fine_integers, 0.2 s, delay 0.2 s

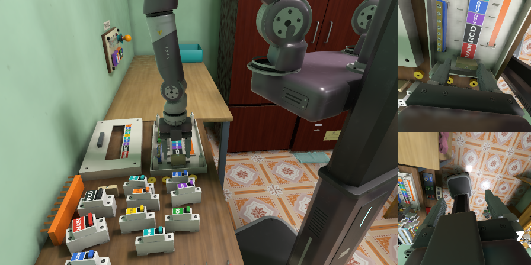R 388 -143 371, 0 0 -100, 0 -100 0, 94. L 197 406 54, 0 0 -100, -35 -94 0, 61. Base. Camera -372 629 502, 75 -40 -52, -46 -89 2
38792,-14334,37053,31401,3,-30,9400,19716,40636,5350,30892,-5565,-29,6077,0,0,0

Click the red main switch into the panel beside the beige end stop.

38743,-14388,37049,31415,3,-9,9400,16602,46272,10193,30992,-4577,-119,6436,0,-4,1
